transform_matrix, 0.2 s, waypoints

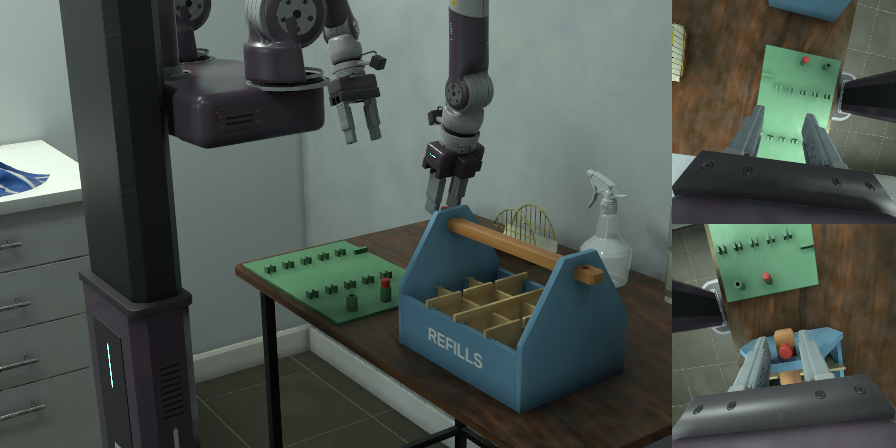R 371 -198 234, 1 30 -95, 100 -5 -1, 38. L 419 103 305, -3 -35 -93, -100 5 2, 50. Base. Camera -675 -1377 701, 54 79 -30, 82 -57 -3
right matrix: 0.052 0.999 0.010 0.371 0.953 -0.053 0.298 -0.198 0.298 -0.006 -0.954 0.234; gripper: 0.038
left matrix: -0.043 -0.999 -0.033 0.419 -0.934 0.052 -0.353 0.103 0.354 0.016 -0.935 0.305; gripper: 0.050
base: 0.000 0.000 0.000

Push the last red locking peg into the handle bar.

right matrix: 0.051 0.999 0.011 0.371 0.953 -0.052 0.298 -0.195 0.299 -0.005 -0.954 0.244
